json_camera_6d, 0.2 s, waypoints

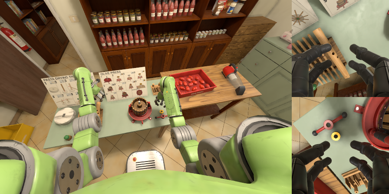R 131 55 803, 0 56 83, -95 -26 17, 38, tips 19 -27 147, 18 27 147, -18 27 147, -18 -27 147. L -377 8 782, 0 56 83, 95 26 -17, 34, tips 19 25 146, 18 -25 147, -18 -25 146, -18 25 146. Base. Head -5 56. Camera 863, 0 -56 -83
{"right": {"position": [0.131, 0.055, 0.803], "rotation": [-0.311, 0.789, -0.530, -0.950, -0.260, 0.170], "gripper": 0.038, "thumb": [0.019, -0.027, 0.147], "index": [0.018, 0.027, 0.147], "middle": [-0.018, 0.027, 0.147], "ring": [-0.018, -0.027, 0.147]}, "left": {"position": [-0.377, 0.008, 0.782], "rotation": [0.314, -0.788, 0.529, 0.950, 0.260, -0.175], "gripper": 0.034, "thumb": [0.019, 0.025, 0.146], "index": [0.018, -0.025, 0.147], "middle": [-0.018, -0.025, 0.146], "ring": [-0.018, 0.025, 0.146]}, "base": [0.000, 0.000, 0.000], "head": [-0.095, 0.979]}

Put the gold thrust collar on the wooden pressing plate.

{"right": {"position": [0.147, 0.084, 0.848], "rotation": [-0.089, 0.827, -0.555, -0.996, -0.071, 0.054], "gripper": 0.038, "thumb": [0.019, -0.027, 0.147], "index": [0.018, 0.027, 0.147], "middle": [-0.018, 0.027, 0.147], "ring": [-0.018, -0.027, 0.147]}, "left": {"position": [-0.377, 0.007, 0.783], "rotation": [0.314, -0.788, 0.529, 0.950, 0.260, -0.175], "gripper": 0.034, "thumb": [0.019, 0.025, 0.146], "index": [0.018, -0.024, 0.146], "middle": [-0.018, -0.025, 0.146], "ring": [-0.018, 0.025, 0.146]}, "base": [0.000, 0.000, 0.000], "head": [-0.092, 0.978]}
